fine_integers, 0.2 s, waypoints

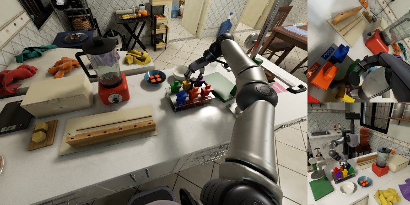R 543 -358 152, -1 -1 -100, 16 99 -1, 35, tips 12 15 104, 20 63 105, 5 63 106, -8 34 55. Base. Head -16 50. Camera 124 -24 564, 61 -18 -77, -28 -96 0
54253,-35756,15205,-2492,-31255,219,3521,1247,1517,10408,1977,6294,10528,482,6303,10557,-836,3391,5508,0,0,0,-2826,8798

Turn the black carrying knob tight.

54301,-35763,15190,-2539,-31237,277,3230,1247,1819,10463,1977,5994,10528,482,5953,10557,-814,3397,5481,-8,-6,1,-2824,8795
